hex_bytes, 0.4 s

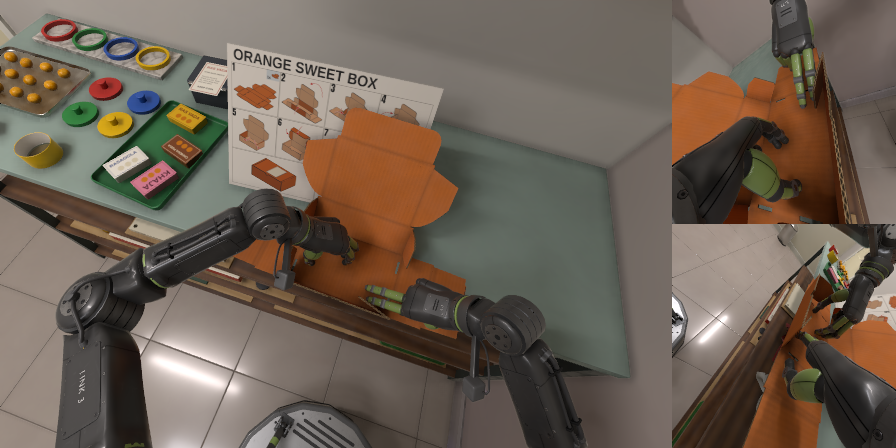R 205 643 134, 15 98 15, -92 9 39, 58, tips 24 75 101, 26 143 98, 4 153 102, -10 37 59, -21 38 54. L 24 632 243, 0 100 1, -99 0 -14, 57, tips 15 -11 125, 23 -83 126, 6 -83 126, -10 -40 66, -22 -39 60. Base. Camera 1510, 6 89 46, 100 -6 0

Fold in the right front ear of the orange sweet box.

8334DF7F6803A2196064280080080080380E7F28008008008008008008008008008008008008008008005CA8007FF7F380E7F77F7800800800800800800800800800800800800
